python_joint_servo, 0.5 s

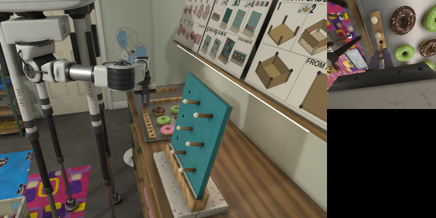R joints -53 90 -98 115 -94 82 -14, 83 415 891, 0 0 -100, -4 100 0, 13. Torso joints 688. Base. Camera 1241 321 1430, -89 15 -44, 17 98 -2
arm.servo_j([-0.933, 1.572, -1.716, 2.007, -1.634, 1.436, -0.242])
arm.gripper.move(0.013)
torso.move(0.688)
base.move(0.000, 0.000, 0.000)

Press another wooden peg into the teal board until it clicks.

arm.servo_j([-0.592, 1.630, -1.623, 2.171, -1.591, 1.442, -0.382])
arm.gripper.move(0.000)
torso.move(0.690)
